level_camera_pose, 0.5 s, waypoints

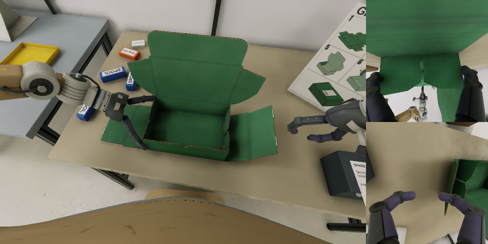R 312 417 198, -33 94 10, -93 -35 13, 43, tips 0 -30 130, 0 30 130. L -98 487 290, 81 59 -5, 9 -4 99, 126, tips 0 78 143, 0 -99 131. Base. Head 4 60. Camera 1324, 0 87 50, 100 0 0
R578604300467594510407465513043t500500500i500500500 L475622322581559495509496599126t500500500i500500500 B500500500 E500500

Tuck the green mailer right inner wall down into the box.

R578607299466593510407465513043 L476622322581559495510496599126t500490504i500509506
